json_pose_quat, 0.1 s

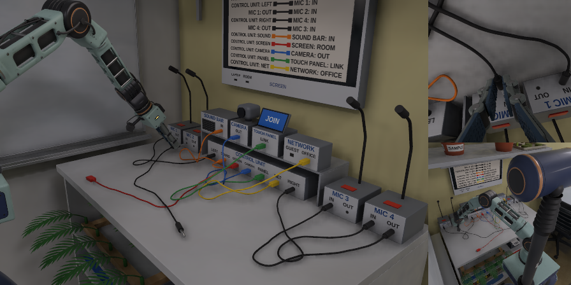R 717 272 858, 60 -1 -80, 1 100 -1, 13. Base. Camera -6 -883 1309, 59 74 -32, 78 -62 0
{"arm": {"position": [0.717, 0.272, 0.858], "rotation": [0.314, 0.001, 0.949, -0.007], "gripper": 0.013}, "base": [0.000, 0.000, 0.000]}

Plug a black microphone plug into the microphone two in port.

{"arm": {"position": [0.723, 0.271, 0.859], "rotation": [0.315, 0.001, 0.949, -0.007], "gripper": 0.000}}
